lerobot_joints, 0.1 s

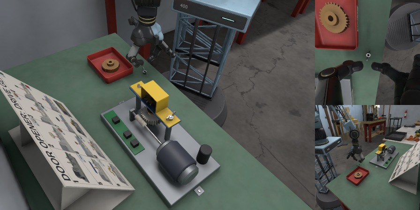R joints 39 27 33 137 -38 24 -129, 491 -74 63, 1 0 -100, -91 42 -1, 20, tips 0 -23 158, 30 124 157, 0 20 160, -30 120 161. Torso joints 497. Camera 1167 286 676, -61 -26 -75, -46 89 7
{"j1.pos": 39.3, "j2.pos": 27.2, "j3.pos": 33.4, "j4.pos": 136.7, "j5.pos": -37.6, "j6.pos": 24.3, "j7.pos": -129.0, "grip.pos": 13, "thumb_x.pos": 0.0, "thumb_y.pos": -22.8, "thumb_z.pos": 157.7, "index_x.pos": 30.3, "index_y.pos": 124.1, "index_z.pos": 157.4, "middle_x.pos": 0.0, "middle_y.pos": 20.0, "middle_z.pos": 159.9, "ring_x.pos": -30.3, "ring_y.pos": 119.7, "ring_z.pos": 161.4, "t1.pos": 496.5}

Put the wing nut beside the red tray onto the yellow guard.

{"j1.pos": 37.8, "j2.pos": 27.8, "j3.pos": 31.3, "j4.pos": 137.2, "j5.pos": -39.5, "j6.pos": 22.9, "j7.pos": -127.3, "grip.pos": 13, "thumb_x.pos": 0.0, "thumb_y.pos": -22.5, "thumb_z.pos": 157.6, "index_x.pos": 30.3, "index_y.pos": 125.0, "index_z.pos": 156.6, "middle_x.pos": 0.0, "middle_y.pos": 20.3, "middle_z.pos": 160.1, "ring_x.pos": -30.3, "ring_y.pos": 124.7, "ring_z.pos": 157.0, "t1.pos": 496.6}
